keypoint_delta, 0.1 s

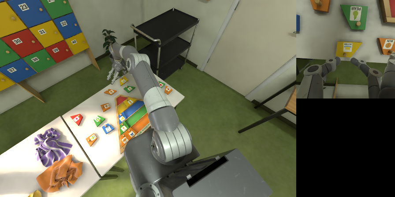R -249 866 796, -4 100 3, -70 -1 -71, 30, tips 0 -28 176, 30 125 157, 0 25 178, -30 125 157. Base. Camera 945, 0 85 53, 100 0 0

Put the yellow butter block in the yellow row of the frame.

R498512502504499506498500500t500499500i500499501m500500500r500499501 B500500500
